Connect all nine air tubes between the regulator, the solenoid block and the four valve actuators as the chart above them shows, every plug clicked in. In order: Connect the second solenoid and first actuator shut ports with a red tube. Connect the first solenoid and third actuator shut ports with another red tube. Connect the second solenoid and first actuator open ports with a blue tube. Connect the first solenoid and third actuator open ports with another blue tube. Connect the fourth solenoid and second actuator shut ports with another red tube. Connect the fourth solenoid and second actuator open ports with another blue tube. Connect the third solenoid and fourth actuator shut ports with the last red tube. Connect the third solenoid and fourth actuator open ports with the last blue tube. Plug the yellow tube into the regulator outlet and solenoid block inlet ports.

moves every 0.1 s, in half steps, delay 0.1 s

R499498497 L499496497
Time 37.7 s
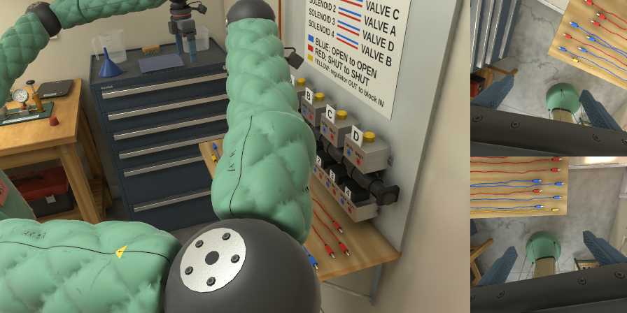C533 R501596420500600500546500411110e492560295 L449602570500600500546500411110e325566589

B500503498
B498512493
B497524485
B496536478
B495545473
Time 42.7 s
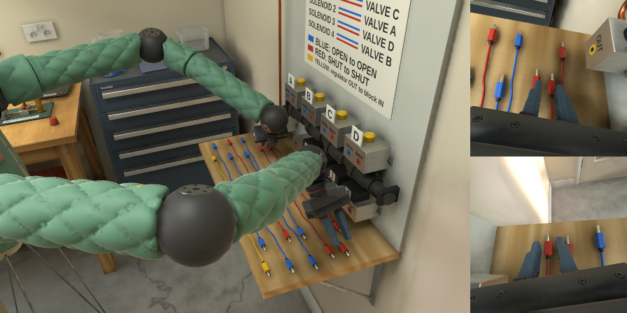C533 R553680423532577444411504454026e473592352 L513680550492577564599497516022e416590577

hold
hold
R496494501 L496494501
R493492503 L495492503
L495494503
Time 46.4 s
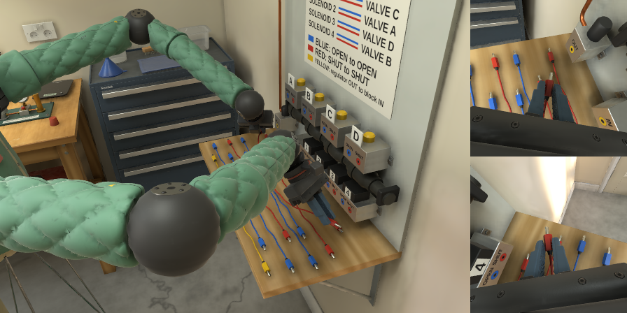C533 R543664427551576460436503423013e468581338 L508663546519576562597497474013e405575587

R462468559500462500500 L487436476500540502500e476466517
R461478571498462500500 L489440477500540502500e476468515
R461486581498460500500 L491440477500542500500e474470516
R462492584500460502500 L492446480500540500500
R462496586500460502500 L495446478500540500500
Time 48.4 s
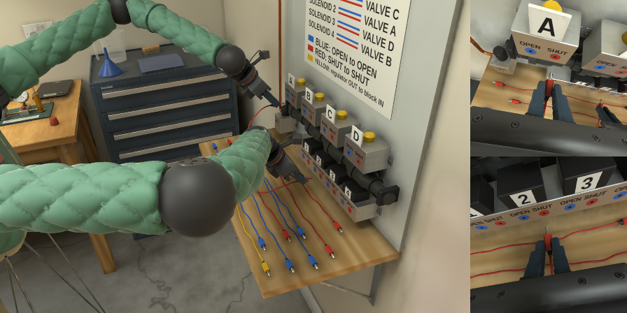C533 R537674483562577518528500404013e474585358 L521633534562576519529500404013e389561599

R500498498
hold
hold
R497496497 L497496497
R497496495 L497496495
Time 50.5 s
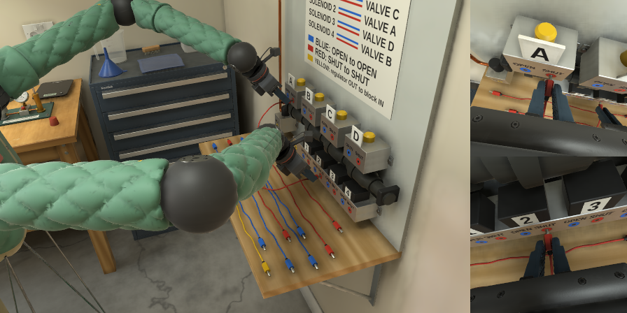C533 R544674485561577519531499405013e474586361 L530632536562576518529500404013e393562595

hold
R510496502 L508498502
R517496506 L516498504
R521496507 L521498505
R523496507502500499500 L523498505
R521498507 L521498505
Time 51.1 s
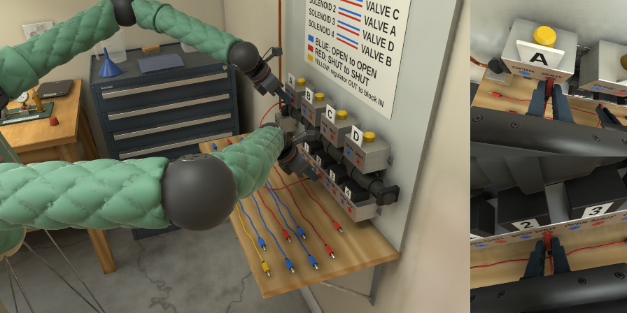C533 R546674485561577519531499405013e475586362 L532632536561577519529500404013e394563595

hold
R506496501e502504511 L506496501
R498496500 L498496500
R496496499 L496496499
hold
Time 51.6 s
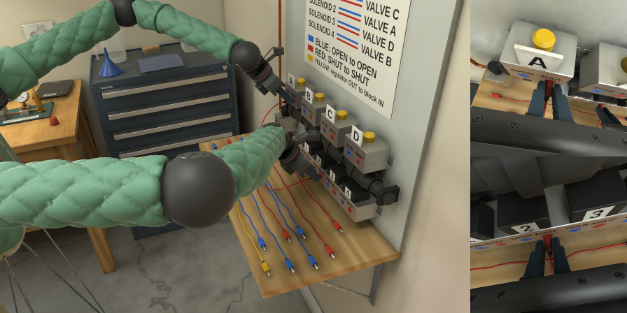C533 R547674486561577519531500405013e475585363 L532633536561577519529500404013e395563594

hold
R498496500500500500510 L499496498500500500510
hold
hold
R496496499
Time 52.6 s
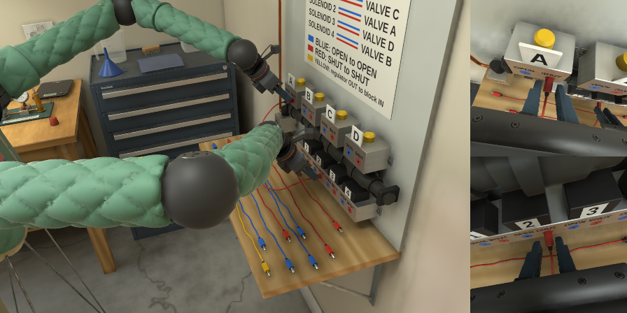C533 R544671485561577519530500405023e474583360 L529629536562576519529500404023e392561596

R421424476500530500500 L448484494500472500500e509492490
R418422475500534500500 L451496499500466500500
R420424473500538500500 L451500499500464500500
R421428469500540502500 L449500500500464500500
R432436457500540502500 L447504500502462500500e519496482
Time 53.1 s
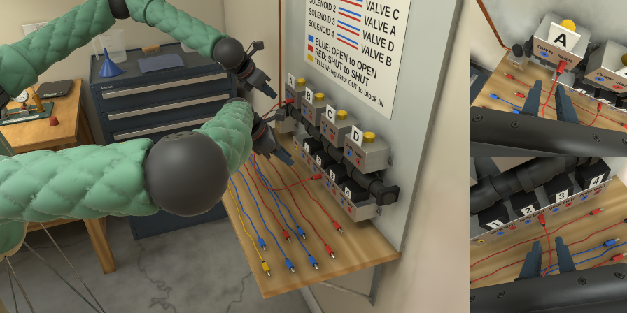C533 R524652479565576504506501400023e472572356 L517626535556576533551500414023e390556596

R446450442498540500500 L446512504502462500500e521500482
R467468422498540500500 L447520506500462502500e520508486
R484486410500540502500 L446528512500462502500e519516490
R501500398500540502500 L448536513500464502500e519520490
R513510390500538500500 L449538515502464500500
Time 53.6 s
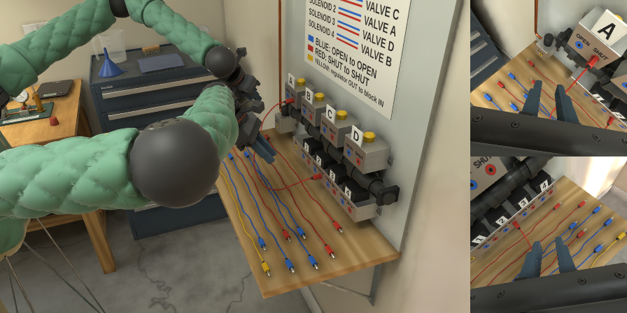C533 R513642463562577482472500404023e470566351 L503630537542576549577500436023e392555594

R517514381500538500500e488516446 L446540518500462500500
R517516381500540500500 L446540518500462500500
R517516391500538500500 L450540519500464500500
R522524398498538500500 L456546521500464502500
R530530415498538500500 L475552521500462502500
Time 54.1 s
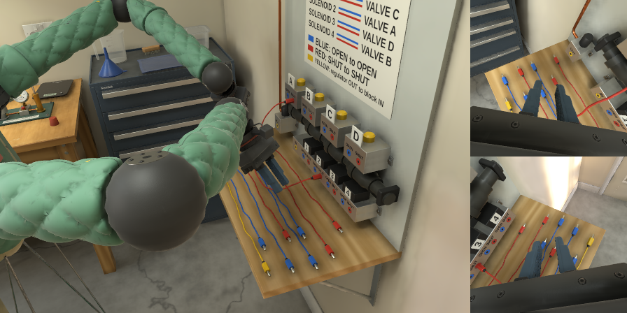C533 R517646434552577463442501419023e465569335 L491641541524576560593500464023e393560595

R538542433500540500500 L493562521500462500500e540546477
R546558459500540500500 L516570520500462500500e549548466
R552566481500538500500 L534572520500464500500
R555574501500536500500 L548578522500464500500
R559574512500536500500e533554586 L557580521500466500500
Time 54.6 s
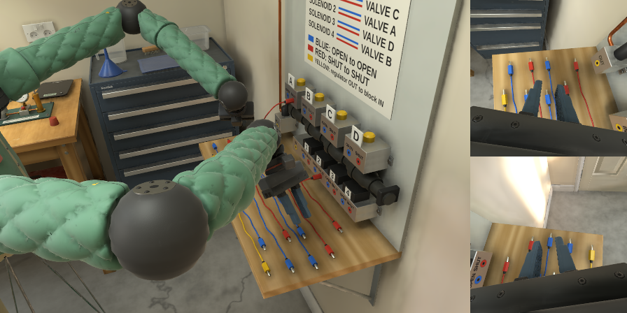C533 R528659419536577447418500443023e467578334 L491658546502577564600500496023e401570590

R557574519500532500500 L557576519500470500500
R551568520500530498500 L556568517500472498500e557566439
R540554515500524498500 L544554512500478498500
R528538511500516498500 L531538509500484498500
R513516505500508500500 L513518505
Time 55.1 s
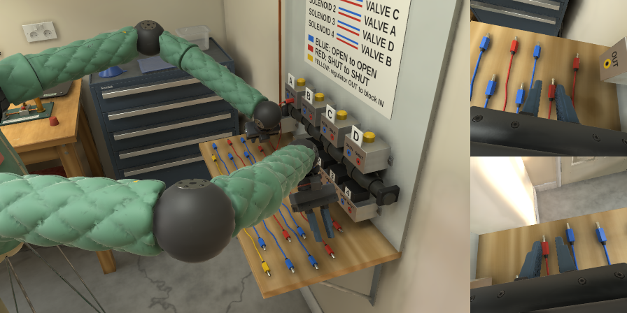C533 R542678423520577439405500469023e473590352 L506677551484576563597501523023e414585578

L502502500498498500500
R500494502
L498496501
hold
hold
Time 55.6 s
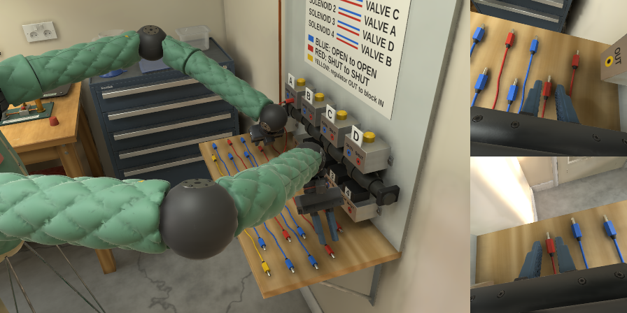C533 R544680423517577439404500473023e474592355 L508680551482577562596501527023e415588577

R498498501 L500498502
R498498501 L500500502
L500498502
hold
R498496501 L498496501
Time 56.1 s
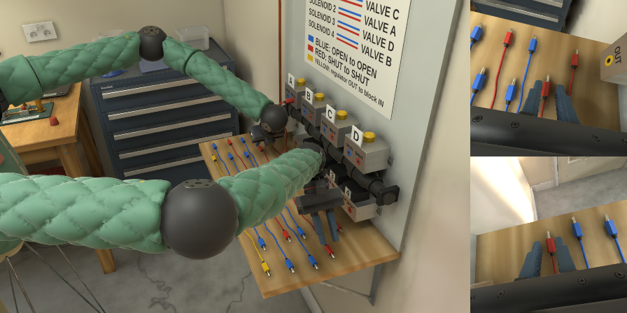C533 R545681424517577439404500473023e474592355 L508681552482577562596501527023e415589577

hold
R498502501 L498502501
R498514500499500498500 L496514501502498499500
R500524500 L496524501
R500528500 L498528501
R498522500 L498524501
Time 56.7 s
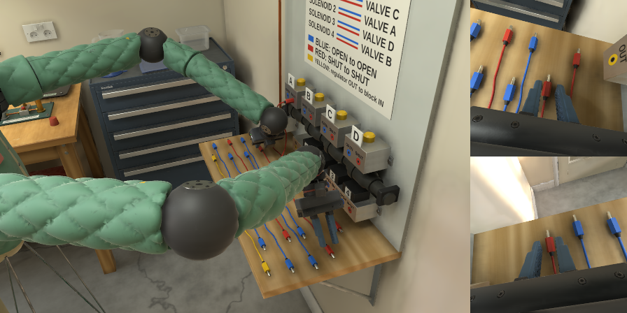C533 R545684424518576438404501473023e474594356 L508683552482576562596500528023e416590576

R496514501 L498514500
R496502501500498500500
hold
L498498501
R498500501500500500477 L498498501500500500477
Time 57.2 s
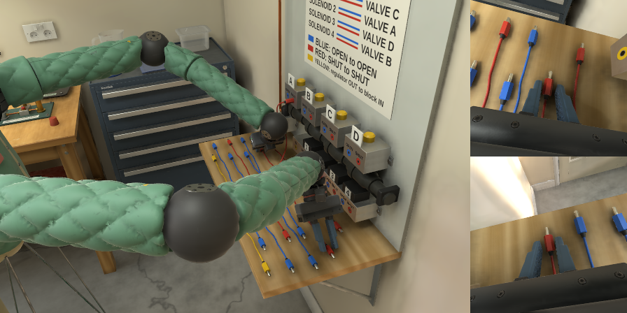C533 R545687424519576438404501472023e474596356 L508687552482576562596500527023e416593576

hold
hold
hold
hold
hold
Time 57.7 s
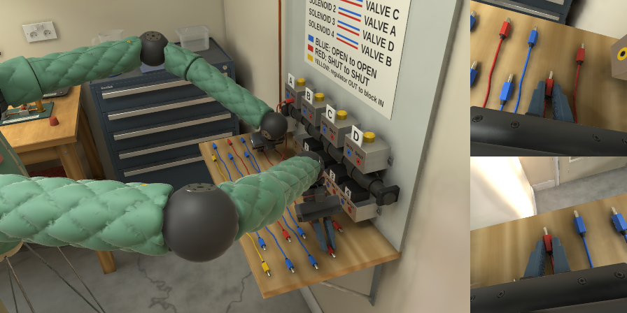C533 R545687424518576438404500472013e474596357 L508687552482576562596500527013e416593576

R494476501 L493474496
R485448501 L487446493e501474496
R477412501500498500500 L478412489499502498500
R466398498500494500500 L469398483500506500500
R455396498500484500500 L456400479500518500500e479450522
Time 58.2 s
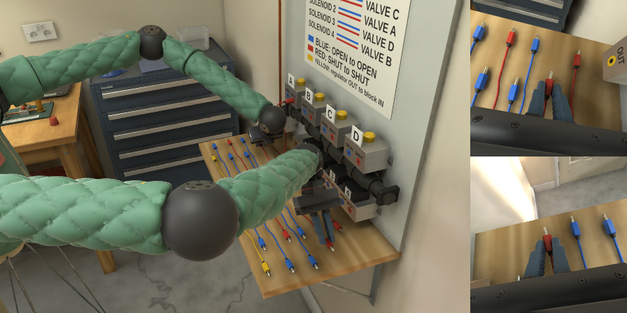C533 R543679424519576438404500471013e473591353 L506678551483576562596499527013e414586578

R446410496500472500500 L448412476500528500500e474448525
R444428495500464502500 L446430475500534500500e469452528
R444440495500460502500 L447444473500538502500
R449448498498462500500 L453452473500538502500
R455450500498462500500 L459456472500538502500
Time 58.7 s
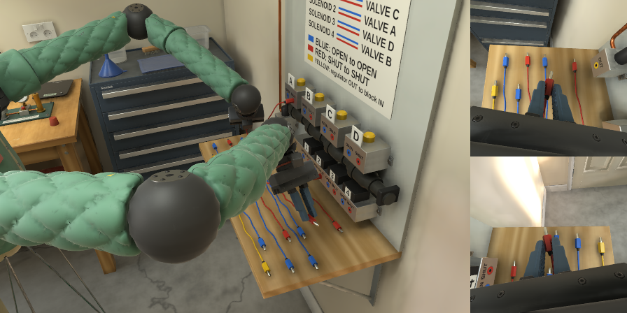C533 R530658423534577445415500448013e468577339 L494658544499576565600499502013e404571587

R459452507500460500500 L469460466500540502500
R468454513500460502500 L476466462500540500500e489476504
R477456521500462500500 L486470456500538500500
R483460527500462500500 L495476452500538500500
R492464533500460500500 L506484446500538500500
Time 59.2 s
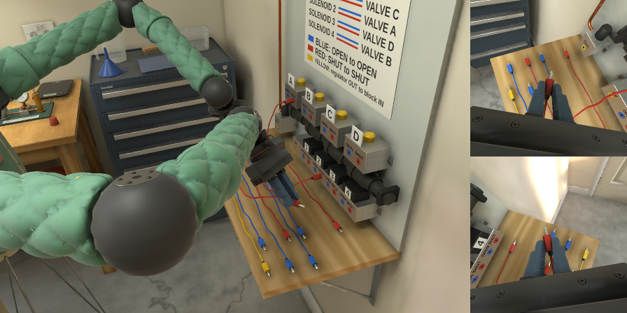C533 R521646425551576460438500422013e463570329 L487648535521576561595500468013e398563591

R497464538500460500500 L513488444500538500500
R504466544500460500500 L520492439500540500500e519498480
R508466547500460500500e500486508 L525494438500540500500e522498476
R511466550500460500500 L528496433500540500500e524502477
R511466550500460500500 L528498433498540500500e524506477
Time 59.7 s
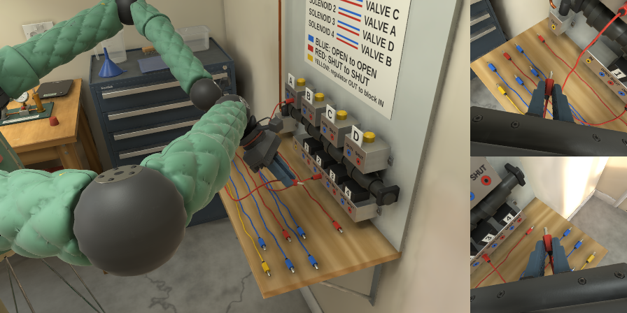C533 R522638435561576479468500405013e461565326 L492646520540576551578500438013e400560588

R513468550500460500500 L529500435498540500500
R512468554500460500500 L534500434500540500500
R515472559500460500500 L539510437500540500500
R519476562500462500500 L548522445498538500500e531528474
R522486565502466500500 L560544463498534500500e533538475
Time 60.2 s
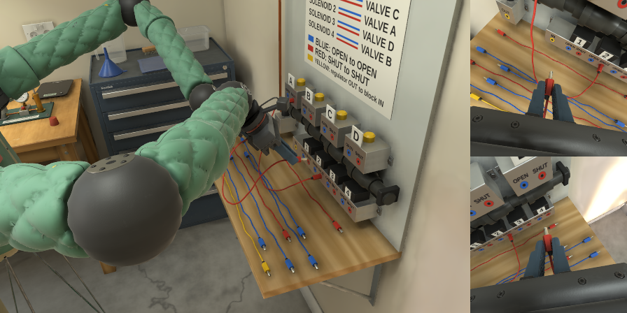C533 R526631448564577501503499400013e461563327 L501647503555576534552501415013e405561583

R525496567502470499500 L570564481499528498500e534554477
R527510560500480498500 L571582504500520498500e533568481
R526514555500488500500 L570586518500512498500e531568481
R524516549500492500500 L564580523498508500500e529568480
R523514544500492500500 L561572522498506500500e528564478
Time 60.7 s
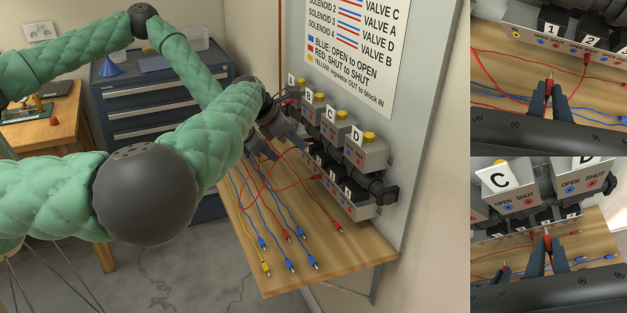C533 R533631464562577516525500403013e464564335 L518664499561576521532501405013e412572578

R528506531 L553546520e523550479
R530500521 L543520516500502498500e519534480
R520496511 L524502512e514520485
L507498506
R498496501500500498500
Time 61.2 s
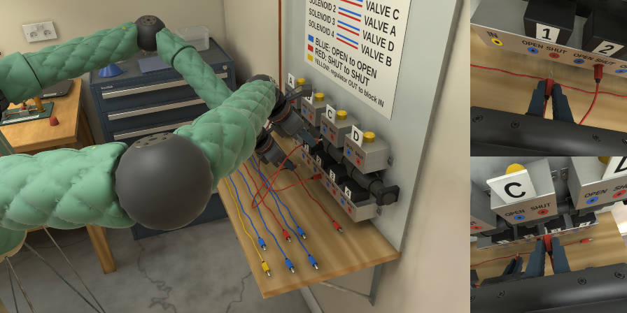C533 R540634471561577518528500404013e467566343 L531675503562576519529500404013e416580575

hold
hold
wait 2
R496496501
hold
hold
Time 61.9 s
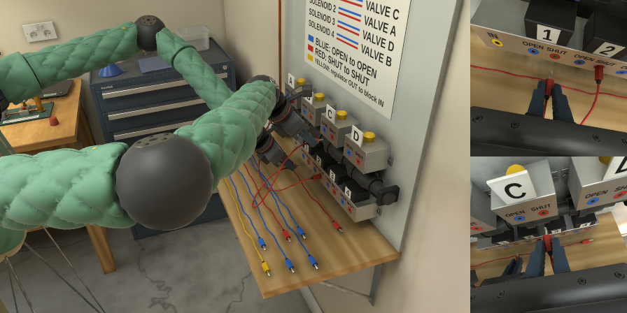C533 R540634471562576518528500404013e467566343 L531675503562576519529500404013e416580575

hold
R511494505 L509492504
R523492507 L522490509
R529494509 L528492511
R524496510500500500500 L526496510
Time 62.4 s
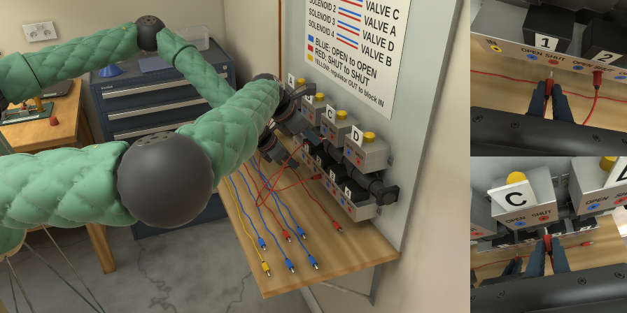C533 R543633472562576518528500404013e468566344 L534674504562576519529500404013e416580575

R519496506 L519496506
R511494505 L513496505
R509494504 L509496504e512512484
R509494504 L507496506e512510484
hold
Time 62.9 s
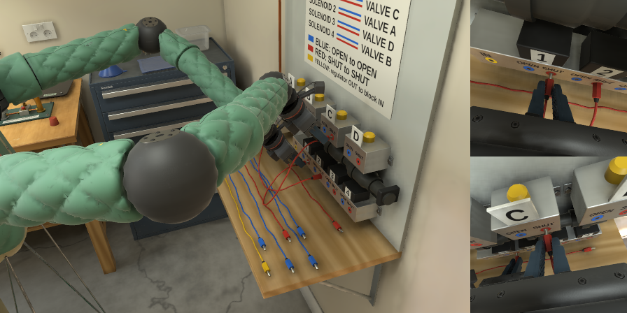C533 R548633473562577518528500404013e469566346 L539674505562576519529500404013e418581573

hold
hold
R509496506 L509496504
R515496508 L517496508
R521496509 L521496509
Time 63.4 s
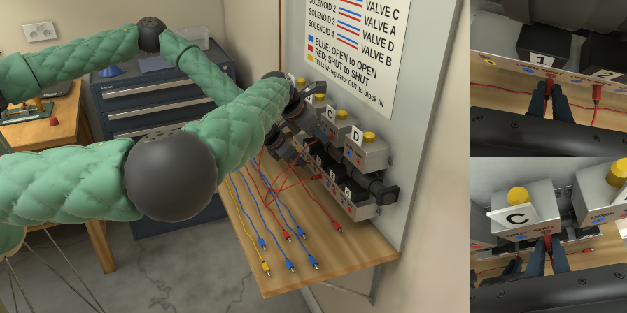C533 R549633473561577518528500404013e469567347 L540674505561577519529500404013e418581572

R522496509 L522496509
R521496509 L521498509
R513496505
R505496503 L505496503
R498498501 L498496501
